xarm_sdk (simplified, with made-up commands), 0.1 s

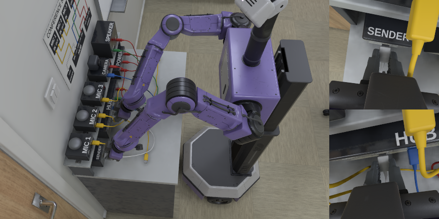R 587 74 57, 49 -1 -87, -3 -100 0, 20. L 594 263 57, 47 -1 -88, -3 -100 0, 20. Base. Camera 309 729 1271, 4 -50 -86, -100 -6 -1
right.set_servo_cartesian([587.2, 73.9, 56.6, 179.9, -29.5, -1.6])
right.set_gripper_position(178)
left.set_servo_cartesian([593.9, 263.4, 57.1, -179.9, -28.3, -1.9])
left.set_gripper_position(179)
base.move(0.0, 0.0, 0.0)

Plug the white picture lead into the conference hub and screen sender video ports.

right.set_servo_cartesian([602.4, 72.1, 49.5, 179.8, -29.6, -1.5])
right.set_gripper_position(0)
left.set_servo_cartesian([609.0, 262.6, 51.0, -179.9, -28.4, -1.8])
left.set_gripper_position(4)
